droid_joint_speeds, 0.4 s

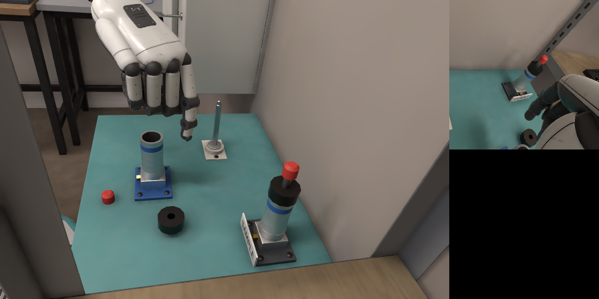R joints 4 -5 110 -45 55 37, 592 -102 149, 2 -1 -100, 76 -65 2, 76, tips 21 -1 177, 22 131 178, 9 61 106, -14 57 94, -30 55 85. Torso joints 385. Camera 663 -579 450, 8 79 -61, 99 -2 11

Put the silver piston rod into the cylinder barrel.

[0.12, -0.10, 0.10, 1.01, -0.68, -1.44, 0.62, 0.000, 0.036, 0.001, 0.000, -0.042, -0.002, 0.000, 0.000, 0.000, 0.000, 0.000, 0.000, 0.000, 0.000, 0.000, 0.000]
